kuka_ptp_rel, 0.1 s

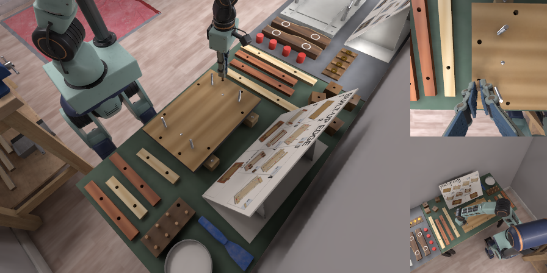R joints -43 29 13 105 -8 47 37, 317 383 109, 0 0 -100, 40 -92 0, 9. Torso joints 388. Base. Camera 751 -44 706, -40 29 -87, 66 75 -5

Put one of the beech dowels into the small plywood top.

PTP_REL {A1 -0.03, A2 0.14, A3 -0.03, A4 0.05, A5 -0.04, A6 -0.19, A7 0.03}
GRIP(0.0)
